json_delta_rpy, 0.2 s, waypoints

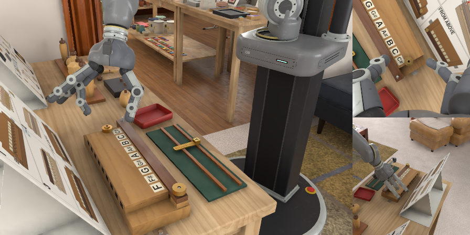R 705 -95 108, 43 25 -87, 66 -74 11, 83, tips 0 -62 176, 30 124 157, 0 44 174, -30 124 157. Camera 1088 528 476, -63 -62 -48, -71 71 1

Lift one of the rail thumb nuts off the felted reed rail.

{"arm": {"position": {"x": -0.7, "y": 1.8, "z": -2.5}, "rotation": {"roll": 2.7, "pitch": -4.1, "yaw": -18.1}, "grip": 0.41, "thumb": {"thumb_x": 0.0, "thumb_y": 10.0, "thumb_z": 0.0}, "index": {"index_x": 0.0, "index_y": -0.3, "index_z": 0.2}, "middle": {"middle_x": 0.0, "middle_y": -12.0, "middle_z": -14.0}, "ring": {"ring_x": 0.0, "ring_y": 0.2, "ring_z": -0.2}}}
